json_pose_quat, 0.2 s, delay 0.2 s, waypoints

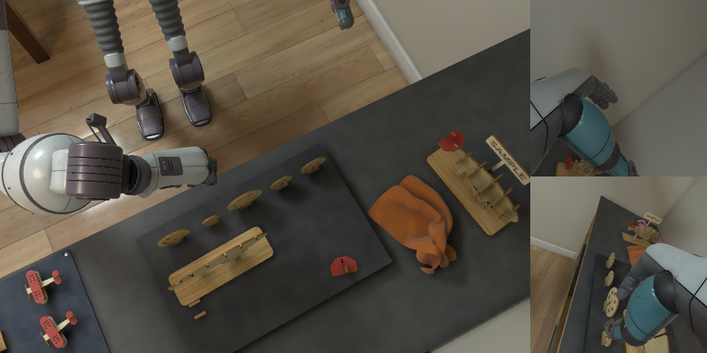R 647 58 1011, -3 5 -100, 10 99 4, 22, tips 21 29 153, 23 87 154, 9 54 93. L 567 403 1357, 90 37 -23, 38 -92 0, 119, tips 21 13 152, 30 -130 154, 6 -130 154. Camera 965 112 1984, -28 8 -96, 29 96 0
{"right": {"position": [0.647, 0.058, 1.011], "rotation": [0.017, -0.050, -0.998, -0.023], "gripper": 0.022, "thumb": [0.021, 0.029, 0.153], "index": [0.023, 0.087, 0.154], "middle": [0.009, 0.054, 0.093]}, "left": {"position": [0.567, 0.403, 1.357], "rotation": [0.121, -0.769, -0.152, -0.609], "gripper": 0.119, "thumb": [0.021, 0.013, 0.152], "index": [0.030, -0.130, 0.154], "middle": [0.006, -0.130, 0.154]}}

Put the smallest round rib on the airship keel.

{"right": {"position": [0.645, 0.069, 0.976], "rotation": [-0.010, 0.217, -0.976, 0.007], "thumb": [0.022, 0.028, 0.153], "middle": [0.009, 0.054, 0.092]}, "left": {"position": [0.566, 0.404, 1.357], "rotation": [0.119, -0.770, -0.151, -0.609]}}
